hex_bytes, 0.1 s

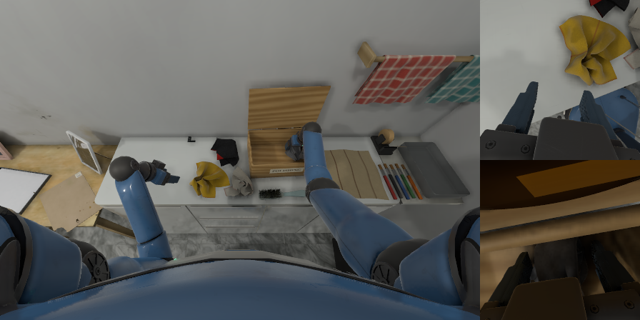R 299 806 588, -2 95 31, 100 1 6, 84. L -287 668 343, 22 90 37, 86 0 -50, 60. Base. Head 0 58. Camera 832, 0 85 53, 100 0 0

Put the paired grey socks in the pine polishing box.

7FB7F37F48008008001C18008008008008008005CE800800800800800
